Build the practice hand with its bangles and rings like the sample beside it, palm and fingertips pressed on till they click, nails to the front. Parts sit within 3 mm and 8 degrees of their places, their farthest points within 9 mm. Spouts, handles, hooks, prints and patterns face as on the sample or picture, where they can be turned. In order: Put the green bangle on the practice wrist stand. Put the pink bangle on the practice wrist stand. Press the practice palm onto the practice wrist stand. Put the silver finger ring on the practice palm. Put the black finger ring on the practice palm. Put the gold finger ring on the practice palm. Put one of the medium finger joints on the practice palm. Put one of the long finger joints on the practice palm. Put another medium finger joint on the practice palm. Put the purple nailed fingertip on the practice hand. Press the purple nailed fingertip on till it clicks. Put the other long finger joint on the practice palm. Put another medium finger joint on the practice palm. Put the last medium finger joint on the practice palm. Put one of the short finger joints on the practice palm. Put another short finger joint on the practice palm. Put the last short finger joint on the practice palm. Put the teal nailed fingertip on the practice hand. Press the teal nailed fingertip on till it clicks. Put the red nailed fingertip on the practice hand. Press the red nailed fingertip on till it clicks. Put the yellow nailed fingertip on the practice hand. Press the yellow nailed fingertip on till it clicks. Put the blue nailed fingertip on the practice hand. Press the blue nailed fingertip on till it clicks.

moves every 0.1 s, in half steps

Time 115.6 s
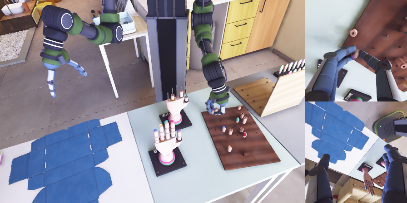C545 R406610392500600501557500582126t500425646i512574647m488574647e438601476 L561685406493599510559512420005t500513645i512491647m488490647e555604499

L443412516500540500500
L435412518500546500500t500489495i500509496m500509496
L430414518499548502500t500488495i500510496m500511496
L427416519501550503500t500487494m500511495
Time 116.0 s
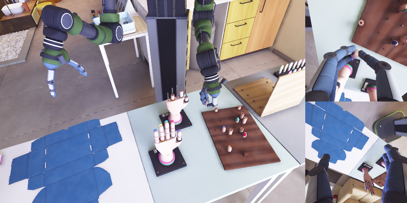C545 R406610393500600501557500582126t500425646i512574647m488574647e438601476 L550669408496599511537512408004t500512645i512491647m488490647e558603504

L425416520502550501500
L422418520502550501500
L421422522500550500500i500510495
L424430521499546502500
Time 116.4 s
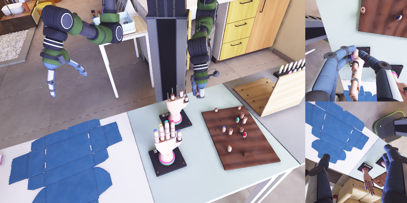C545 R406610393500600501557500582126t500425646i512574647m488574647e438601476 L538656411500599512510512401004t500512644i512492647m488491647e563603504

L428440521501540503500
L440462517501528503500
L456482512502518501500
L474494509
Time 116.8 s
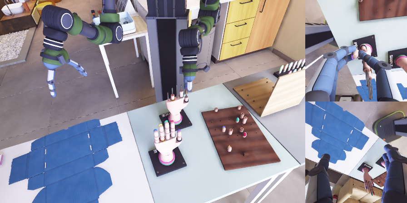C545 R406610393500600501557500582126t500425646i512574647m488574647e438601476 L527649414501599512491512401004t500512644i512492646m488491646e566603502

hold
hold
L499500502
hold
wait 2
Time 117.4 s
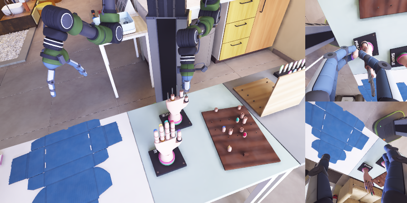C545 R406610393500600501557500582126t500425646i512574647m488574647e438601476 L526649414502599512490512401004t500512644i512492646m488491646e566603501

L500500491
L499500481500502500500
L500502472
L499504469499504502500
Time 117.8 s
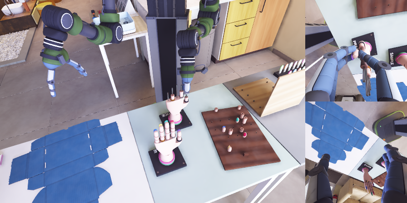C545 R406610393500600501557500582126t500425646i512574647m488574647e438601476 L526649412501599512489512401004t500512644i512492646m488491646e565604499

L501506478
L501508487
L500510496
L500514500
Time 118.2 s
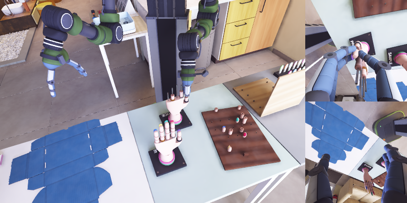C545 R406610393500600501557500582126t500425646i512574647m488574647e438601476 L526650409501599512488512401004t500512644i512492646m488491646e563604497

hold
hold
hold
L501508503
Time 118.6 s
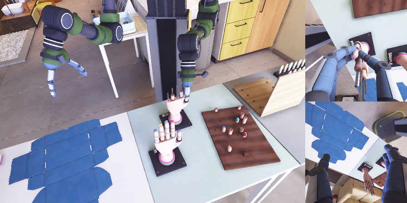C545 R406610393500600501557500582126t500425646i512574647m488574647e438601476 L525651408501599512488512401004t500512644i512492646m488491646e563604497

L501512503
L501516503
L502518505
hold
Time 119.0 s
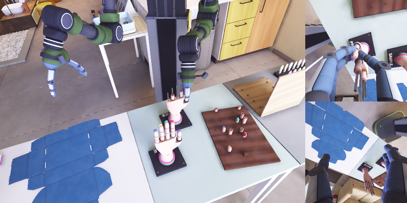C545 R406610393500600501557500582126t500425646i512574647m488574647e438601476 L526653408501599512488512401004t500512644i512492646m488490646e563604497

hold
L502504505
L502498505
hold
hold
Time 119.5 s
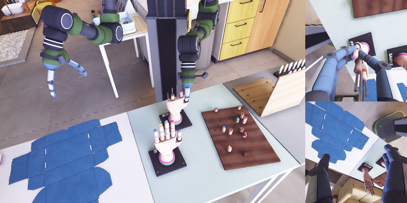C545 R406610393500600501557500582126t500425646i512574647m488574647e438601476 L526653408501599512488512401004t500512644i512492646m488491646e563604498

hold
hold
L500498504t500494498i500505499m500506498
Lt500499500i500501500m500500501
L500498504t500501500i500499500m500498500
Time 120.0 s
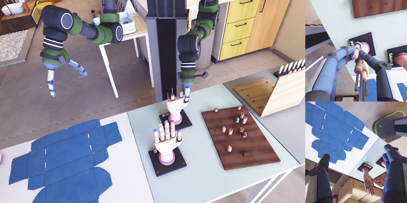C545 R406610393500600501557500582126t500425646i512574647m488574647e438601476 L526653409501599512488512401006t500514645i512491646m488490647e563604498

L500496504t500502500i500497500m500497500
L500488504t500502499m500497499
L501476503
L501464503
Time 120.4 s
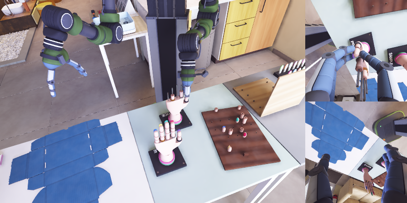C545 R406610393500600501557500582126t500425646i512574647m488574647e438601476 L526651409501599512488512401011t500516644i512489646m488487646e563604498

L502456505498500499500
L502462513494500499500i500497499m500498500
L504472521488500500500t500500501i500496500m500497500
L504484525486500501500
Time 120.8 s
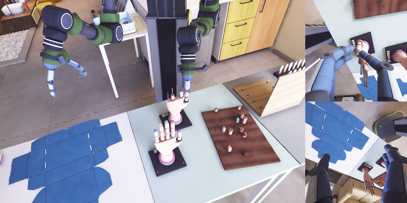C545 R406610393500600501557499582126t500425646i512574647m488574647e438601476 L526645411501600508488508401014t500516644i512486646m488485646e564604499

L505494524487500502500t500501501
L504504518m500499501
L502512508
L501516503
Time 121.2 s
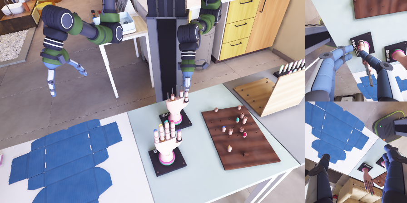C545 R406610393500600501557500582126t500425646i512574647m488574647e438601476 L526646413501600504488504401016t500517645i512485646m488483647e568602504

L502516501
L501514503
L503518504
L503520504t500503502
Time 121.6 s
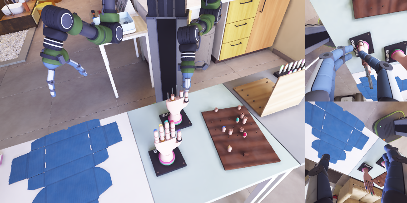C545 R406610393500600501557500582126t500425646i512574647m488574647e438601476 L526647413500600503488503401012t500513643i512485646m488484647e568602504

L503524504
L501526503t500506503
L503530504503500499500t500507504
L503534504t500509505
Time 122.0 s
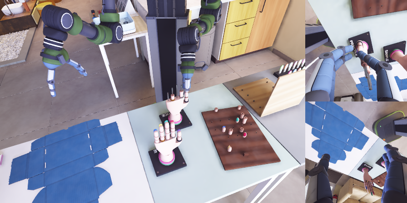C545 R406610393500600501557500582126t500425646i512574647m488574647e438601476 L526647412500600501488501401010t500511643i512485646m488484647e568602504

L502536505t500511505
L503534504t500511505
L502536505t500513505
Lt500514506
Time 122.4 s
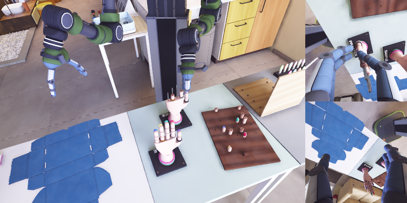C545 R406610393500600500557500582126t500425646i512574647m488574647e438601476 L526648411500600500488500401010t500511643i512485646m488484647e568602504

L502536508t500516506
L502536508t500518507
Lt500519507
Lt500520507
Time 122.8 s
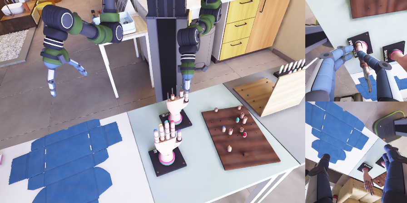C545 R406610393500600500557500582126t500425646i512574647m488574647e438601476 L526648411500600500488500401010t500511643i512485646m488484647e568602504

Lt500522507
L502528508t500532506i500491501m500492500
L502512508t500536505i500490500
L504492505t500537504i500492500
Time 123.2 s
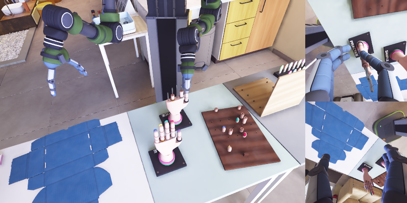C545 R406610393500600500557500582126t500425646i512574647m488574647e438601476 L526648413500600502488502401033t500528647i512477647m488477647e568602505

L505474498t500536504m500496500
L519458490503494499500t500497499
L543468490502486501500t500482498
L565490486502476501500t500480498
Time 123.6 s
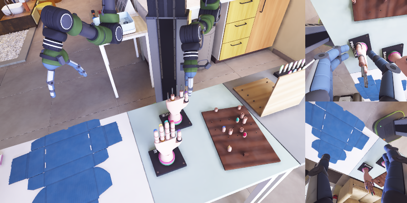C545 R406610392500600501557499582126t500425646i512574647m488574647e438601476 L530644411500600504492504400042t500534647i512475646m488475647e567602504

L581508483503466499500
L585520479503458499500t500495499
L587528476503452499500
L588532474503450499500
